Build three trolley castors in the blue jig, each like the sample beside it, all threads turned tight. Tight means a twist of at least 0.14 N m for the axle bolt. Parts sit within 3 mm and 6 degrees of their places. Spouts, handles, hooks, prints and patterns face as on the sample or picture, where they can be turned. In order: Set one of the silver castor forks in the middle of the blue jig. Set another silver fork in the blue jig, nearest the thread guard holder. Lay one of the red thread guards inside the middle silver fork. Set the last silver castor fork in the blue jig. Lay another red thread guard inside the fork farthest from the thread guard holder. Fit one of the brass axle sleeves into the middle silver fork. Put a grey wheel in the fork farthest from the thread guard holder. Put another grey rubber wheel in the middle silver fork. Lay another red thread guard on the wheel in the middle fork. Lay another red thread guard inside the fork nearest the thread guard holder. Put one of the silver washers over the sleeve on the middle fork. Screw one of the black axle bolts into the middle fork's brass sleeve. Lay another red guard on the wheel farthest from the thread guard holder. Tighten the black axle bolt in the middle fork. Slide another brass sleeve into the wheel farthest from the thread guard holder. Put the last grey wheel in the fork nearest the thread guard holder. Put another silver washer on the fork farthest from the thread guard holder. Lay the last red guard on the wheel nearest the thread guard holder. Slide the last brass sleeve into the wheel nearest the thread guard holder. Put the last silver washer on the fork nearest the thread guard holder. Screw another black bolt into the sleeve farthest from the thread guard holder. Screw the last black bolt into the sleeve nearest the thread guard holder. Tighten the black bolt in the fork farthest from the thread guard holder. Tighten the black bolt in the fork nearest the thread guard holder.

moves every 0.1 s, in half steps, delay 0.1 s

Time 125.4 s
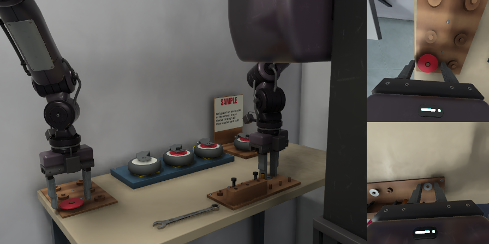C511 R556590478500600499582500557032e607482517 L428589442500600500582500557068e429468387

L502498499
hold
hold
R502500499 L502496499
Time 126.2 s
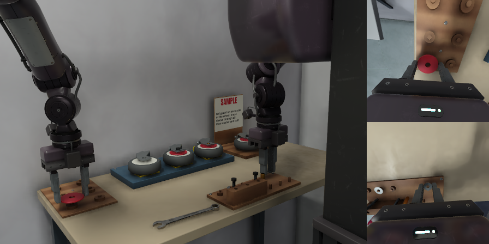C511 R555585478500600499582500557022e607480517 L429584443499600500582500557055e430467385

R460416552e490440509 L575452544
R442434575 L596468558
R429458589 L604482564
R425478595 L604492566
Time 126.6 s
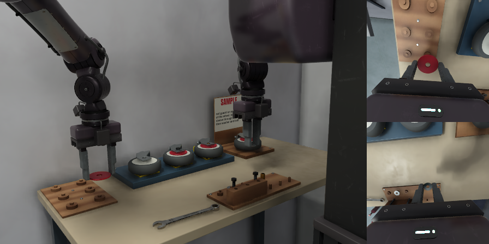C511 R546569489500600500582500557022e606468519 L444575451499600500582500557055e429466391

R424490597 L604498566
R423498595 L601502567
R429504587 L587506569
R440508575 L567508567e532514597
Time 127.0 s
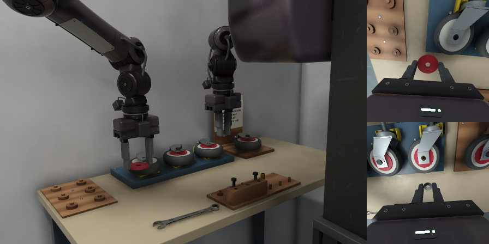C511 R527567513501600499582500557022e595466519 L469575469499600500582501557055e431469413

R459510555 L538508553e525504567
R477512532 L511508536e515506535
R492508513 L501504516e507504515
R500500500503500501500 L501500502
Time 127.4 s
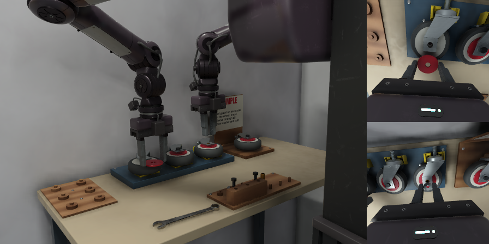C511 R518570524500600499582500557022e585467516 L475578480500600500582501557055e436472428

hold
hold
R503500501
hold
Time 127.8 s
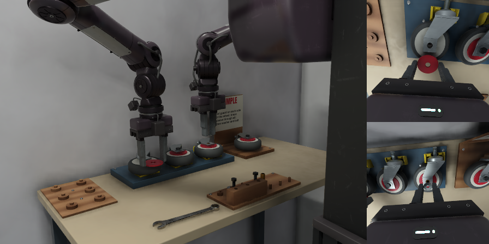C511 R518569524500600500582500557022e585467516 L475577480500600500582500557055e436472428

L502500499499500498500
L503500497497500497500
L502500499
L498502507
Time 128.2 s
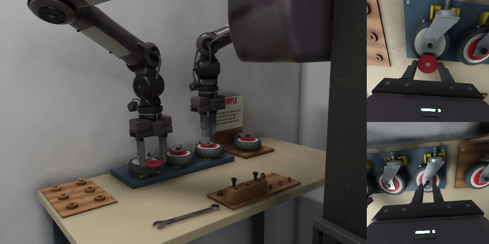C511 R518570524500600500582500557022e584468516 L475578480501600499582500557055e436472429

R504504499 L490502516
R502514499 L484500524
R502524499 L480498531
R502526499 L478498536
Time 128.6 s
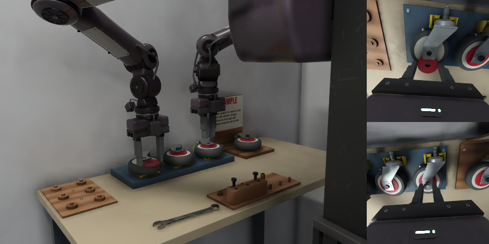C511 R518572524500600500582500557022e584468516 L472578484501600498582500557055e437472430

R502520499 L480498531
R502512499 L487498519
R503508497500500500510 L494498508500500500510
R503504497500500500505 L501498502500500500507
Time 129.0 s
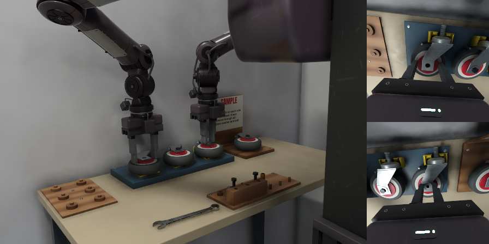C511 R518576525500600500582500557022e583471515 L468578490501600498582500557055e438472433

hold
hold
hold
hold
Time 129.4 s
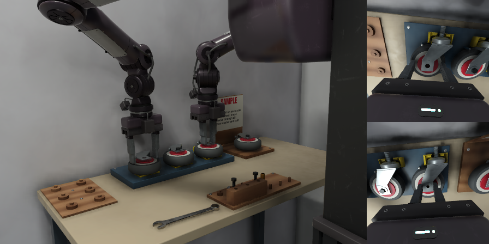C511 R518576525500600500582500557027e583471515 L468578490501600498582500557065e439472434

L502492499500502500500
L503478497
L518470492500506500500
L541472483500514500500
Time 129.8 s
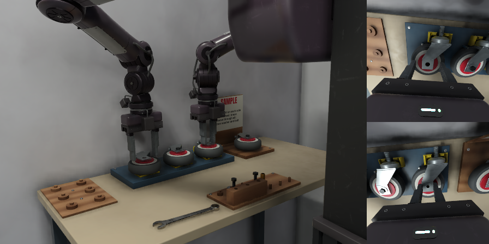C511 R518576525500600500582500557027e583471515 L468576490501600498583500556062e438471433

L567480475501522502463
L592490465501528502500
L606498458500534500500e522504535
L610500457500538500500e528504544
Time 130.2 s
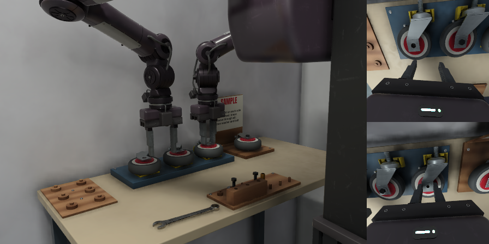C511 R518576525500600500582500557027e583471515 L485572484500600498592500539050e439470435

L612498456500540500500
L612498455500542500500
L612500455502542499500
L612500455502540499500
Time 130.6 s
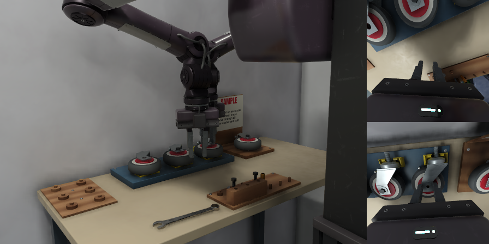C511 R518576525500600500582500557027e582471515 L509572474500600499600500509025e447472446

L612498456500540500500
L613498458500538500500e588502567
L604500459500534500500e595490562
L593502462500528500500e588502546
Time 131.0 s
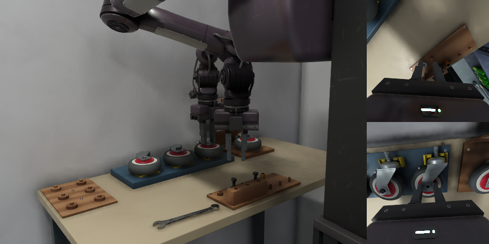C511 R518576525500600500582500557027e582471515 L531572466500600500598500482025e464475460

L570508470500520500500e567514527
L542514481502512499500e542516512
L518514490502506499500e518512503
L505508496e502506499
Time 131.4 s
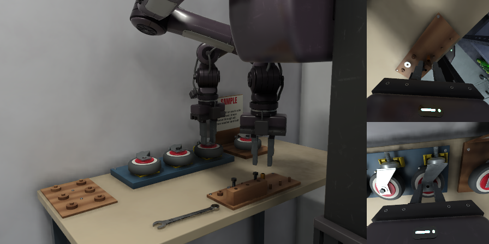C511 R518576525500600500582500557027e582472515 L547574459499600500594501466025e480477467

Le496500499
hold
hold
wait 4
L499508498
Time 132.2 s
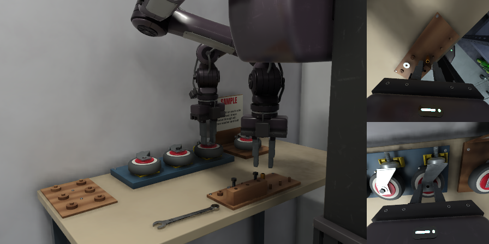C511 R518576525500600500582500557027e582472515 L547575459500600501594500465025e481478467

L499518498
L499522498
L499522498
L500518500
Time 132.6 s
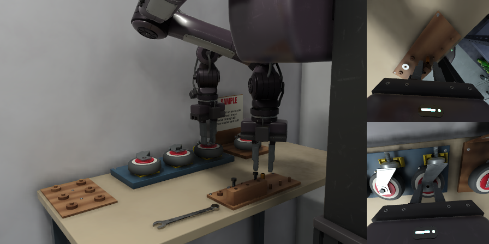C511 R518576525500600500582500557027e582472515 L547579459500600500594500465025e481480467

L502512499500500500475
L501506497
hold
hold
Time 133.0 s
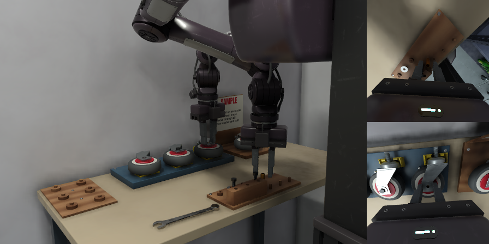C511 R518576525500600500582500557027e582472515 L547582459500600500594501465025e482481466

hold
hold
L499496498
L497482499500498500500
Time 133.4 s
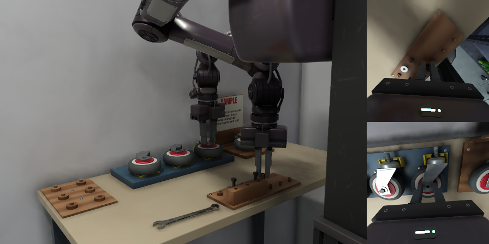C511 R518576525500600500582500557027e582472515 L547582459500600500594501465010e482481466

L492466502500492500500
L476448510500484500500
L453436517500478500500e447438491
L428440525500472500500e429424480
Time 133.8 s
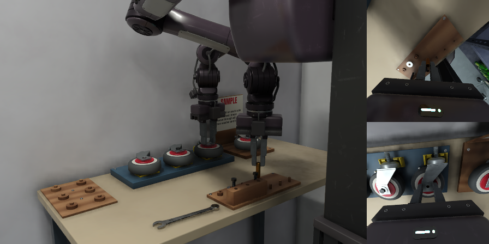C511 R518576525500600500582500557027e582472515 L544575460500600500596501471010e478477466

L408452533500466500500e412438460
L397468539498464501500
L391480540498462501500
L392488542500462500500
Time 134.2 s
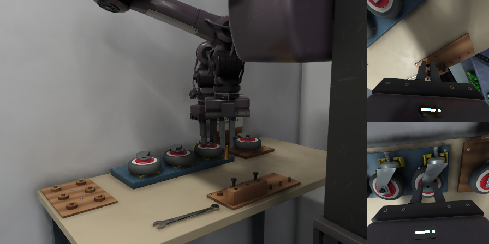C511 R518576525500600500582500557027e583472515 L522563469500600500600500499010e460464458

L394494542500462500500
L394498542501462502500
L391500540501462502500
L391502540501464502500
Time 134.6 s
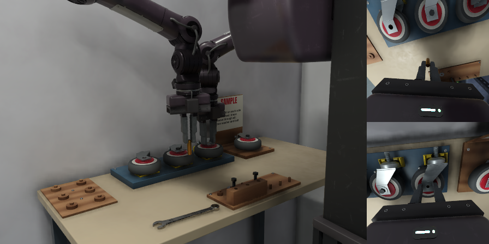C511 R518576525500600500582500557027e583471515 L498562479500600500596500529010e444461443

L393502540500466500500
L404504536500470500500
L418508532501476502500
L444510522501486502500
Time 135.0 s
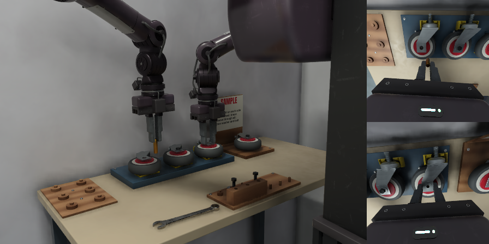C511 R518576525500600500582500557027e583471515 L474564487500600499586500552010e438461433

L469508514501492502500
L487504506
hold
hold
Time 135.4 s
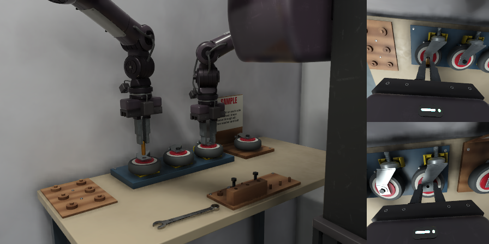C511 R518576525500600500582500557027e583471515 L468565490500600500583501556010e437461432

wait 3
L504498499
hold
L504498499
hold
hold
L504502499
L504508501
L503514501
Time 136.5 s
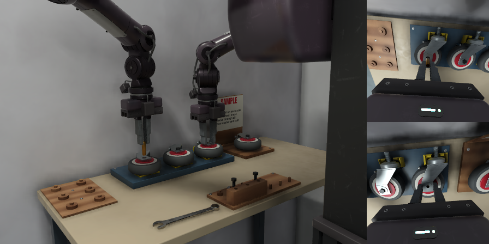C511 R518576525500600500582500557027e583471515 L468566490500600500583501556010e437462433

L502520499
L503522497
L504520499502500499500
L502512499
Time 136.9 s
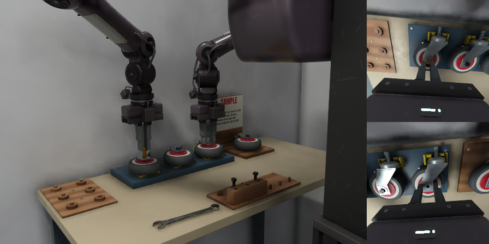C511 R518576525500600500582500557027e583471515 L468571490500600500583501556010e438464434

hold
hold
hold
L501508497
L501518497
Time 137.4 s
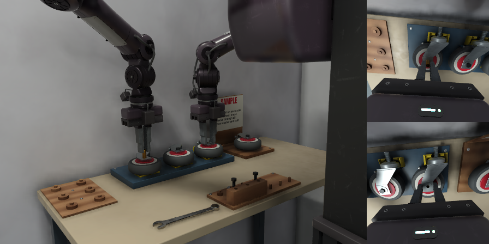C511 R518576525500600500582500557027e583471515 L468572490500600500583500556010e438465434

L504520499
L502514499500500500510
L501506497500500500508
hold
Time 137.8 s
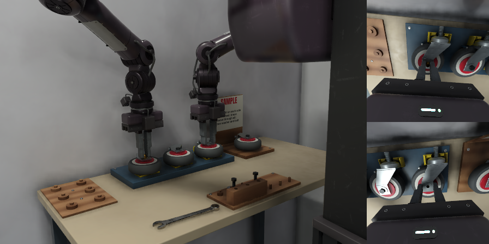C511 R518576525500600500582500557027e583471515 L468576490500600500583500556010e439467434

hold
L502498499
hold
L504496499
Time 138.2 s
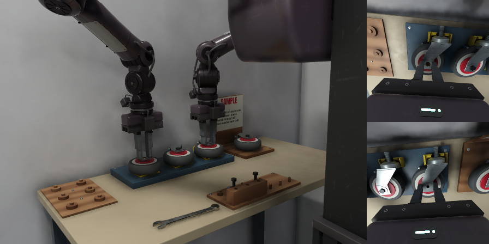C511 R518576525500600500582500557027e583471515 L468576490500600500583500556018e439467434

L507486496
L516476491500504500500
L541478477500512500500
L568484462500520500514
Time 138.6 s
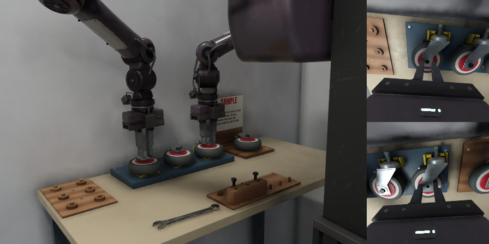C511 R518576525500600500582500557027e583471515 L469573489500600500583500555018e438466434

L591490448501530502500
L605494442501536502500e518500530
L610496436498538501500e525504540
L610498436498540501500e532508549
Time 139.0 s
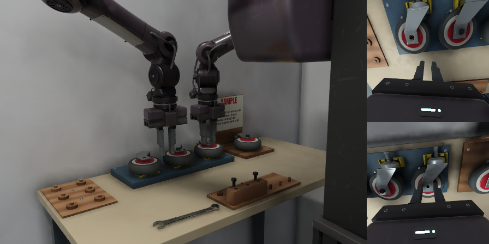C511 R518576525500600500582500557027e583471515 L488571479500600501593500536018e440465436

L612502436500540500500
L611504438500538500500
L602506443499534498500
L587510450499528498500
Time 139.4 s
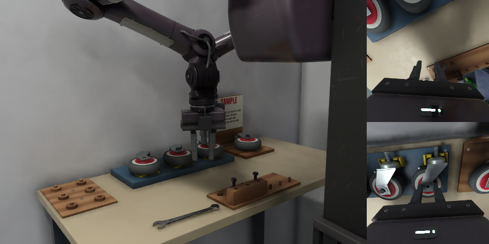C511 R518576525500600500582500557027e583471515 L512572465499600500600501506032e449469448

L560516464500518500500
L535516478500510500500
L516510491
hold
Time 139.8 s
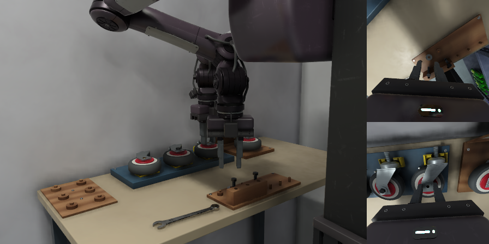C511 R518576525500600500582500557027e582471515 L526575457500600500600500491032e460475457

L501500497
hold
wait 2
L499500498
hold
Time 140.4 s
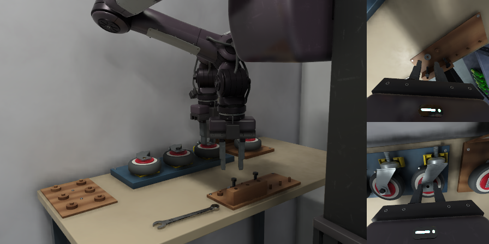C511 R518576525500600500582500557027e582471515 L527575457500600500600500491032e460475457

hold
hold
L500510500
L500522500
L502532499
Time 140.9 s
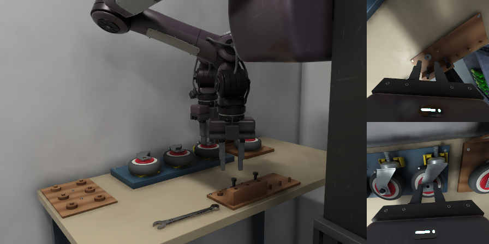C511 R518576525500600500582500557027e582471515 L526576457500600500600500491032e460476457

L502540499
L502540499e509516501
L502534499e509514501
L502524499
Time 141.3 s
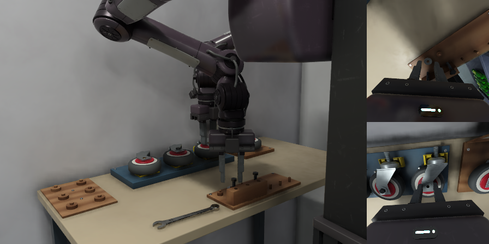C511 R518576525500600500582500557027e583471515 L526585457500600500600500491032e461480457

L501514497500500500486
L500506500
hold
hold
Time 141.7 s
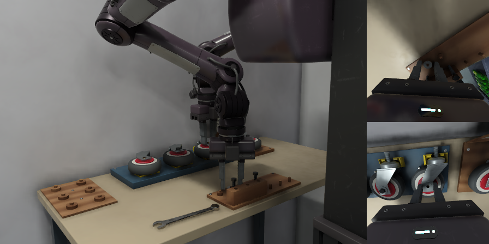C511 R518576525500600500582500557027e583472515 L526589457500600500600500491032e462483456

hold
hold
L501496497
L501484497
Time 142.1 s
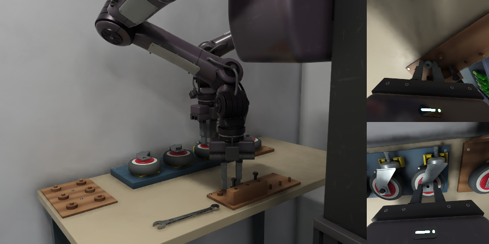C511 R518576525500600500582500557027e583472515 L526589457500600500600500491023e462483456

L500468500500498500500
L491444505500490500500
L474426512500482500500
L450428528500476500500
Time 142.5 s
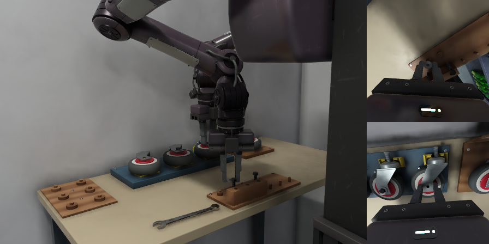C511 R518576525500600500582500557027e583472515 L525581457500600500600500494023e460479456

L425440542499472503500
L409458552498468501500
L402474554500466500500
L398488557500466500500e455474445
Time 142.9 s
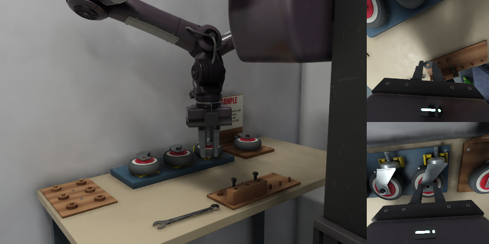C511 R518576525500600500582500557027e583472515 L510568466500600500599500515023e447468446

L398496557501466502500e467480456
L399500559501466502500e477488465
L402502556501468502500
L409504552501474502500
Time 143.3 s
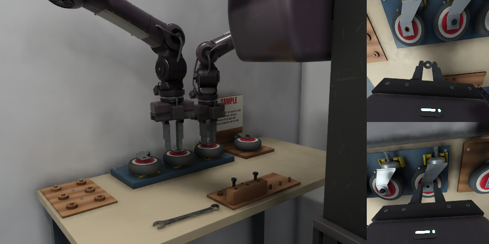C511 R518576525500600500582500557027e583471515 L487567479500600500591500541023e439463435

L422506545502478499500
L447510531502486499500
L469510516501492502500
L489506506
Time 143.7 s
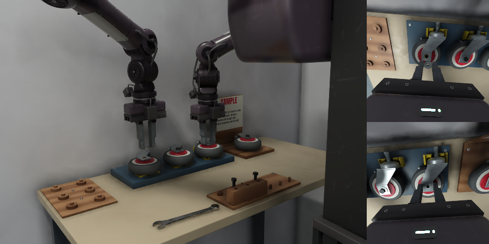C511 R518576525500600500582500557027e583472515 L469569489501600500583500555023e437464432

hold
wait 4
L504498499
hold
hold
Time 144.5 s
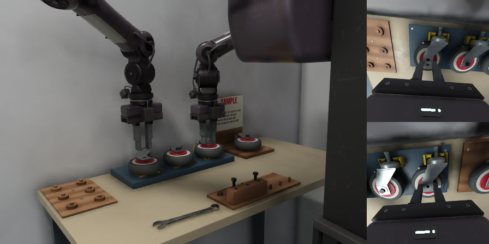C511 R518576525500600500582500557027e583472515 L468570490500600500582500557023e438464433

R503486497 L502510499
R505474490 L503520501
R512472465e510480505 L504524499
R522478437 L504520499
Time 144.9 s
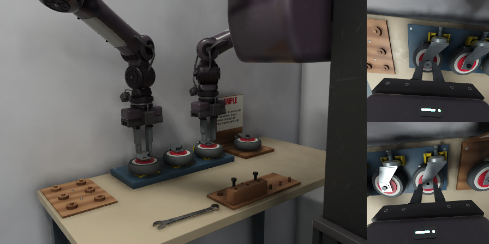C511 R518573523500600500582500557027e584470516 L468573490500600500582500557023e438466434

R531486413 L504516499
R538494394500492500500 L501510497500500500510
R539498389500468500500 L501504497500500500505
R539500389500442500495
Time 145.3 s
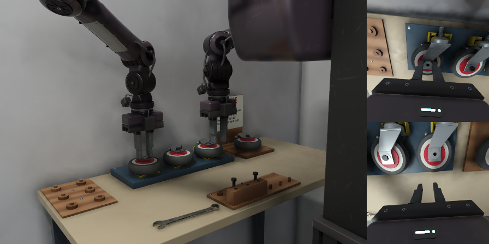C511 R525571503500600500579500561027e589468517 L468576490500600500583500556023e439467435

R538500387498428501500
R538498387497422499500e470490493
R539500389499418498500
R537500392500420500500
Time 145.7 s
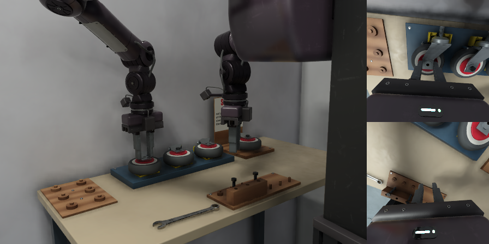C511 R533571478500600500534500594022e587467517 L468576490500600500582500557027e439467435

R534504401500432500500
R530508415500446500500
R523512440498466501500
R515512466498484501500
